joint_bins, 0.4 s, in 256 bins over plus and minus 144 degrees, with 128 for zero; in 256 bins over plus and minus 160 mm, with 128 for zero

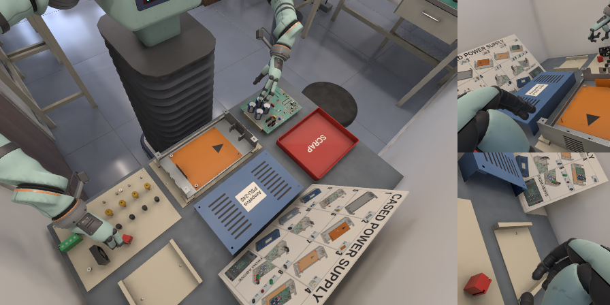R joints 49 88 -81 92 77 -13 8, 476 -479 97, 13 -17 -98, 92 39 6, 10, tips 14 23 90, 14 56 92, 5 36 62. L joints 15 51 -27 122 82 -56 31, 381 122 153, -12 -49 -86, -83 53 -19, 80, tips 13 7 104, 18 -84 106, 3 -86 105. Torso joints 322. Base. Camera 699 -352 731, -31 37 -88, 65 75 8

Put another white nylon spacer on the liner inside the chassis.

126 126 128 117 131 127 133 33 128 128 128 128 128 128 128 128 128 128 128 128 128 128 128 128 252 128 128 128 128 128 128 128 128 128 128 128 128 128
